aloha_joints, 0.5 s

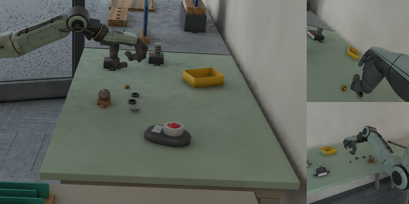R joints 26 14 101 18 -60 -19, 694 -206 838, 35 -4 -93, 93 -13 36, 20, tips 22 29 129, 23 84 130, 8 52 89, -13 49 80. Torso joints 564. Camera 83 -1817 1416, 37 85 -38, 93 -37 6
[0.447, 0.252, 1.769, 0.308, -1.055, -0.324, 0.17, 0.022, 0.029, 0.129, 0.023, 0.084, 0.130, 0.008, 0.052, 0.089, -0.013, 0.049, 0.080, 0.564]

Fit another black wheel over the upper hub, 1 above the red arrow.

[0.519, 0.214, 1.627, 0.128, -0.679, -0.139, 0.18, 0.022, 0.029, 0.129, 0.022, 0.084, 0.130, 0.008, 0.052, 0.089, -0.013, 0.049, 0.079, 0.564]
